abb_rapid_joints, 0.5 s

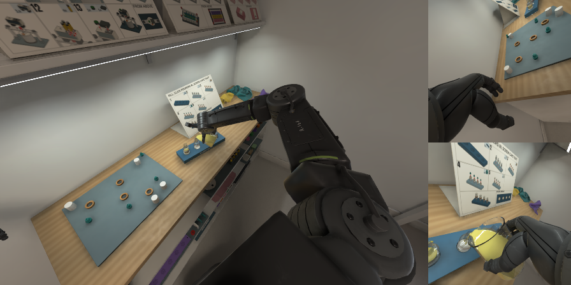R joints 97 48 -123 88 53 -60 112, 616 -339 976, 12 9 -99, 63 -77 0, 62, tips 13 4 105, 18 78 106, 4 79 105, -11 79 102, -24 75 92. L joints 42 54 -29 60 88 -68 -54, 573 448 962, 0 0 -100, -77 64 0, 50, tips 13 -8 105, 20 -71 105, 5 -71 105, -8 -34 56, -18 -33 50. Torso joints 808. Base. Head -35 44. Camera 122 -47 1483, 59 -42 -69, -57 -82 0
T_ROB_R: MoveAbsJ [97.2,47.7,-123.2,87.5,53.1,-60.5,111.9], vmax, fine, tool0;
T_ROB_R: g_MoveTo 61.9;
T_ROB_R: Set_thumb [13.3,3.8,104.5];
T_ROB_R: Set_index [17.8,77.7,105.5];
T_ROB_R: Set_middle [3.6,78.8,105.4];
T_ROB_R: Set_ring [-10.8,78.9,102.1];
T_ROB_R: Set_little [-23.5,74.8,91.8];
T_ROB_L: MoveAbsJ [42.2,53.9,-28.8,59.9,87.5,-68.5,-54.3], vmax, fine, tool0;
T_ROB_L: g_MoveTo 50.5;
T_ROB_L: Set_thumb [12.8,-7.5,104.8];
T_ROB_L: Set_index [20.1,-70.5,105.3];
T_ROB_L: Set_middle [4.8,-70.7,105.3];
T_ROB_L: Set_ring [-8.3,-33.6,55.6];
T_ROB_L: Set_little [-18.0,-33.1,50.0];
Set_torso [808.5];
Set_base [0.0,0.0,0.0];
Set_head [-35.0,43.6];

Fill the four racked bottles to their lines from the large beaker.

T_ROB_R: MoveAbsJ [97.2,48.0,-123.2,88.0,52.3,-60.3,112.7], vmax, fine, tool0;
T_ROB_R: g_MoveTo 47.0;
T_ROB_R: Set_thumb [15.3,44.8,95.4];
T_ROB_R: Set_index [17.4,56.0,104.6];
T_ROB_R: Set_middle [3.3,65.4,104.3];
T_ROB_R: Set_ring [-10.5,74.0,102.2];
T_ROB_R: Set_little [-23.7,74.7,92.3];
T_ROB_L: g_MoveTo 50.6;
T_ROB_L: Set_thumb [12.9,-7.6,104.8];
T_ROB_L: Set_index [20.1,-70.7,105.3];
T_ROB_L: Set_middle [4.7,-70.9,105.4];
T_ROB_L: Set_little [-18.0,-33.1,49.4];
Set_base [0.0,-0.1,0.0];
Set_head [-34.9,43.6];
